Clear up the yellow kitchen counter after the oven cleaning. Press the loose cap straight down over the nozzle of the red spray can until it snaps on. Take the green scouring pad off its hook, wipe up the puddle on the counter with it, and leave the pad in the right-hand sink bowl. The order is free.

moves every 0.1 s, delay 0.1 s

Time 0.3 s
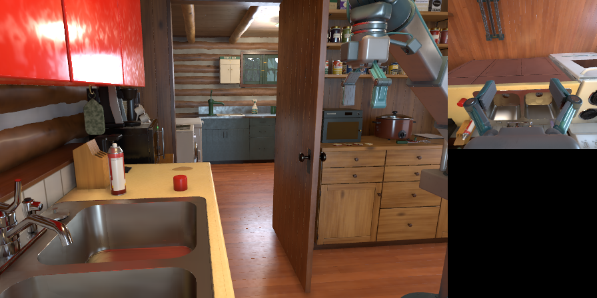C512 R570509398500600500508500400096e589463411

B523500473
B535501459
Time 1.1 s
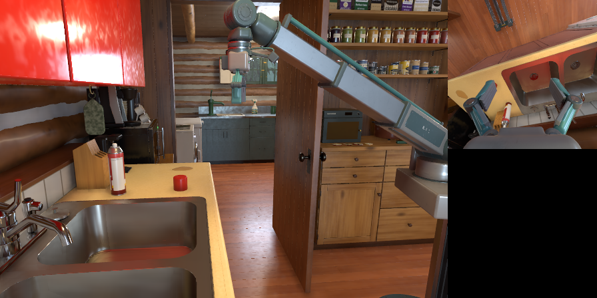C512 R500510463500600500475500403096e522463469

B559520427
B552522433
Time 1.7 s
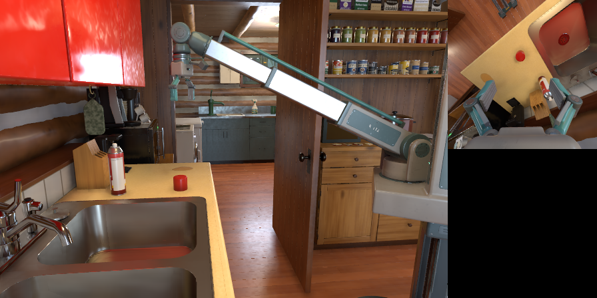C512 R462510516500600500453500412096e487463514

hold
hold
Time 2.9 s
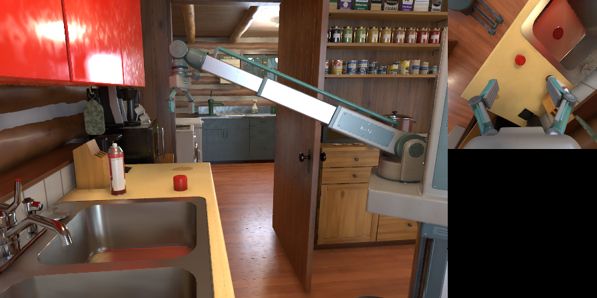C512 R461526523504597475426485434089e482480536

R503560509473534491500
R503560509473534491495
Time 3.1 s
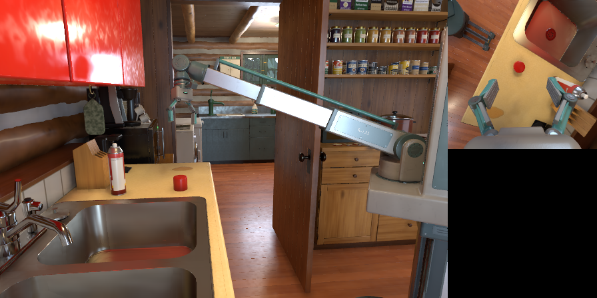C512 R462536524502592460415481451089e484491544

R503560510472534491500
R503560510472534491497
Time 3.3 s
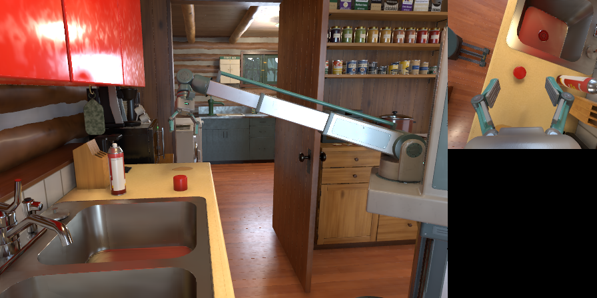C512 R462545526497585447406479471084e487504552

R502559510472534491500
R502559510473534491500
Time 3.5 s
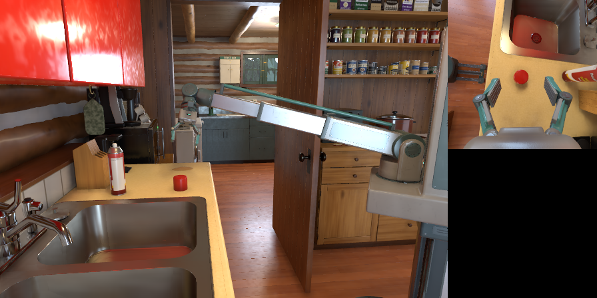C512 R462555527490576435402481493081e492517559

R502558510473533491500
R502556511474532491497
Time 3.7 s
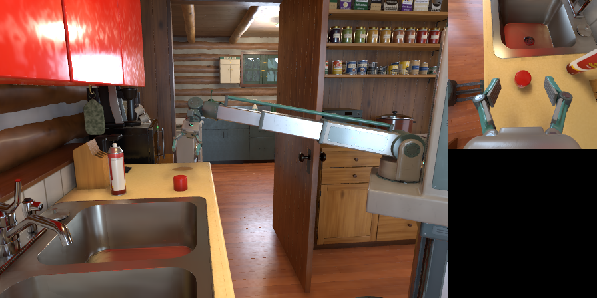C512 R463562528483568429402485509082e495524562

R502548510478527493500
R501538508483522494500
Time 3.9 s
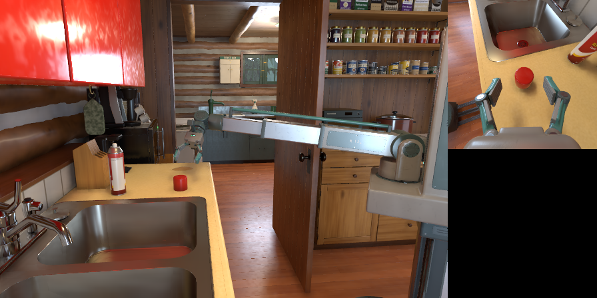C512 R463571530473558423404492527079e501537567

R501524505490514496500
R500513503495507498500
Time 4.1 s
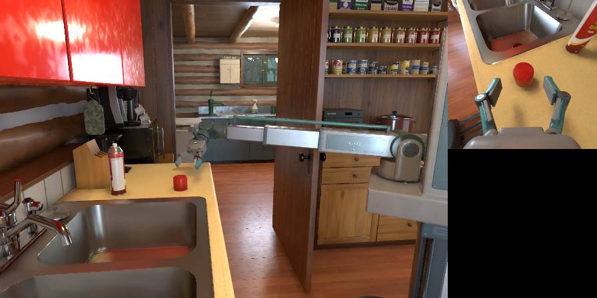C512 R463577531466552422408498539078e506547569

hold
hold
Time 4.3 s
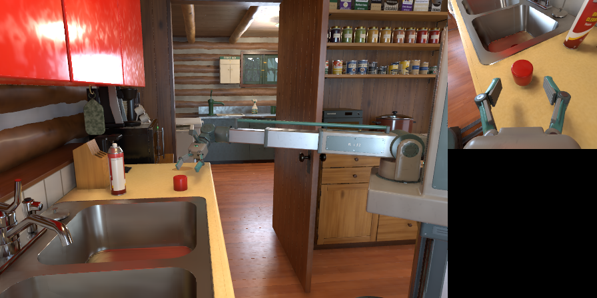C512 R463579532463550422410500543079e508551570

hold
hold
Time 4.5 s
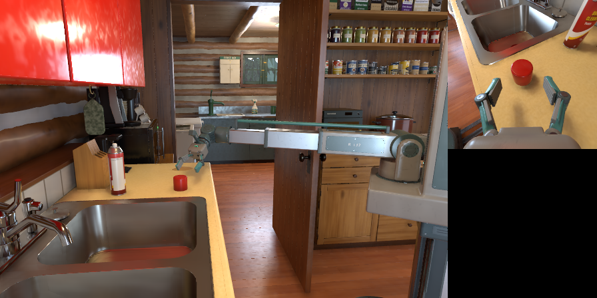C512 R463579532463550422410500543079e508551570

hold
hold
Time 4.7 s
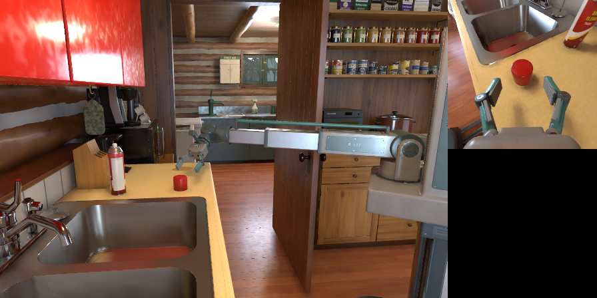C512 R463579532463550422410500543079e508551570

R501500499
hold
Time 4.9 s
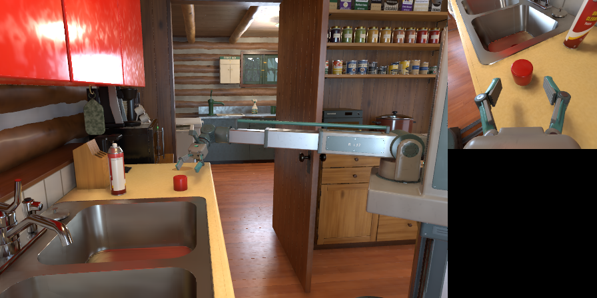C512 R463579532463550422409500543079e508551570

hold
R496508491
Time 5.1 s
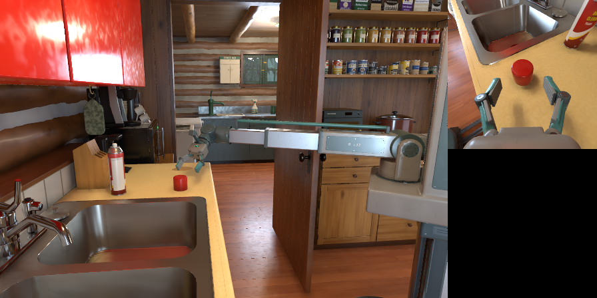C512 R463579531463550422409500542079e508551569

R491516482
R488523474
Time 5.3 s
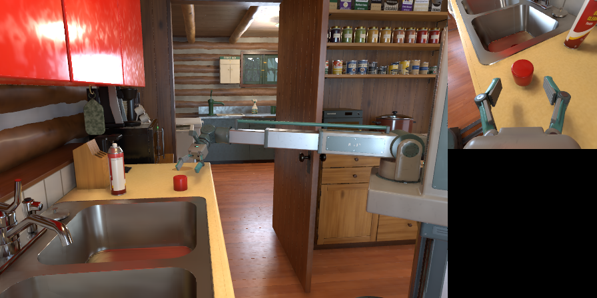C512 R462581529463550422409500542078e507553568

R486524472
R488521473
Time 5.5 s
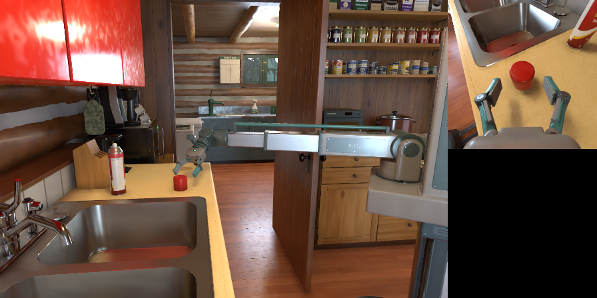C512 R460585525463550422409500542078e505556564

R490517478
R494510485
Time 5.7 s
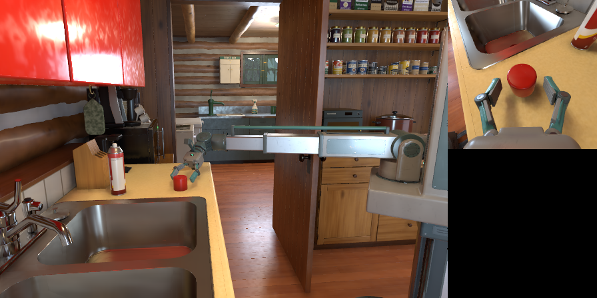C512 R459587522463550422409500542079e504558562

hold
hold
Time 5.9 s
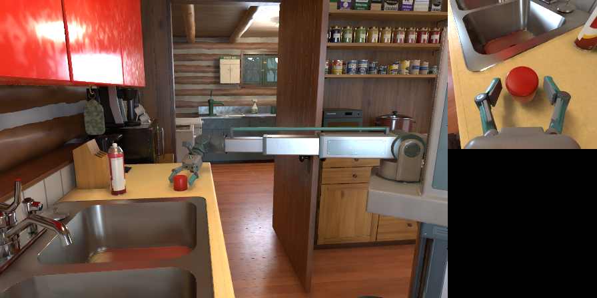C512 R457589519463550422409500542079e503560559

R499501500500500500466
hold
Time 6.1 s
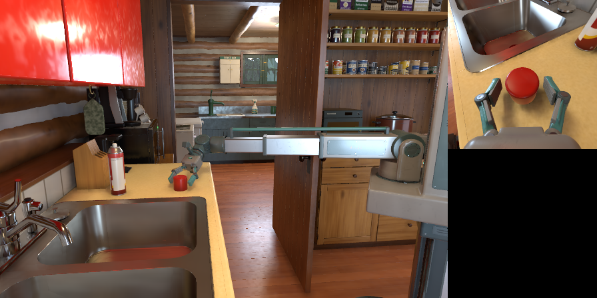C512 R457589519463550422409500542079e503560559

R500500500
hold
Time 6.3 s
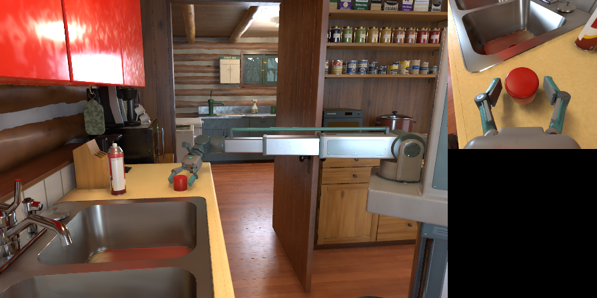C512 R457589519463550422409500542076e503560559

hold
R500500500
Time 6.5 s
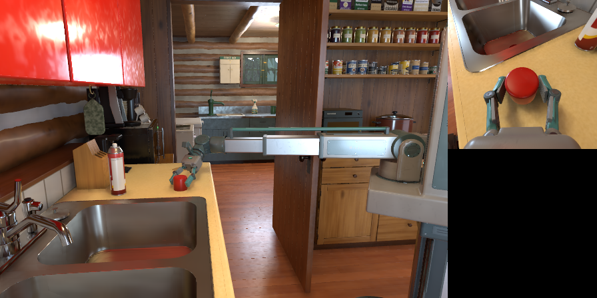C512 R457589519463550422409500542056e503560559

hold
hold
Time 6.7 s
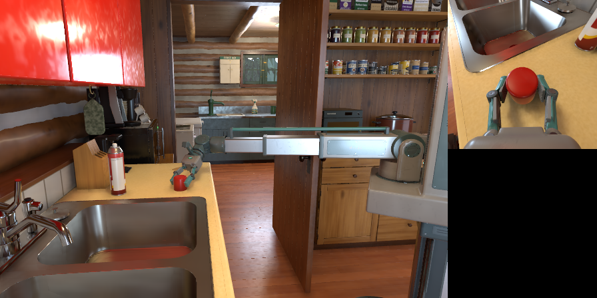C512 R457589519463550422409500542052e503560559

hold
hold
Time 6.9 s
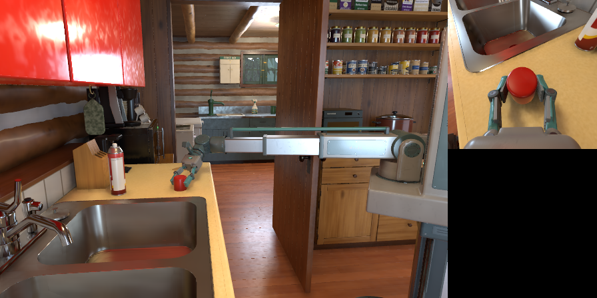C512 R457589519463550422409500542050e503560559

R499484500500501500500
R497467500500502500490
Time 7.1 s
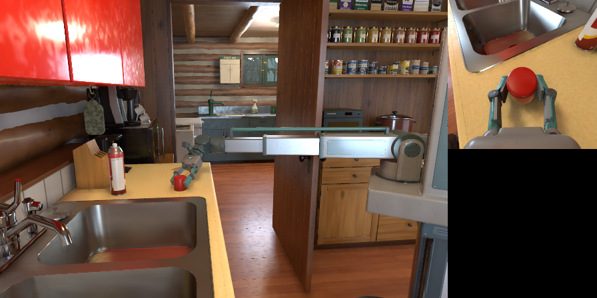C512 R457589519463550422409500542050e503560559

R491448499500505500500
R484438498500509500500
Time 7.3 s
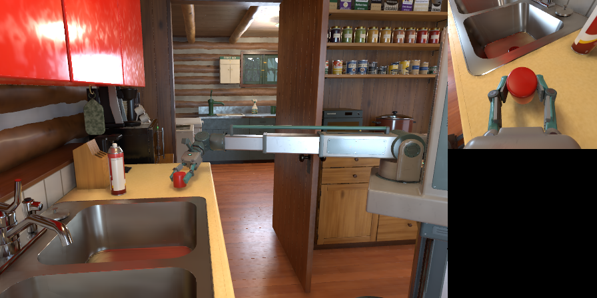C512 R457581519462550422410500544050e503553558

R474436497500514500500
R466437496500518500500
